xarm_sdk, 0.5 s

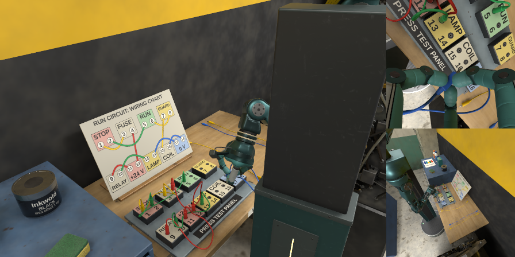R -56 245 145, 7 34 -94, 93 31 18, 10, tips 0 -14 136, 10 6 135, -12 7 136. Base. Camera -763 -89 757, 73 48 -48, 53 -85 -4
arm.set_servo_cartesian([-56.1, 245.5, 145.3, 169.0, -17.0, 111.8])
arm.set_gripper_position(56)
arm.move_thumb(0.0, -13.6, 135.9)
arm.move_index(9.9, 5.7, 135.3)
arm.move_middle(-12.5, 7.2, 136.0)
base.move(0.0, 0.0, 0.0)

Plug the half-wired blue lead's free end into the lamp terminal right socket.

arm.set_servo_cartesian([-66.5, 242.1, 139.9, 170.7, -15.3, 112.1])
arm.set_gripper_position(0)
arm.move_thumb(0.0, -11.1, 134.0)
arm.move_index(11.3, 4.9, 136.2)
arm.move_middle(-8.9, 3.2, 132.5)
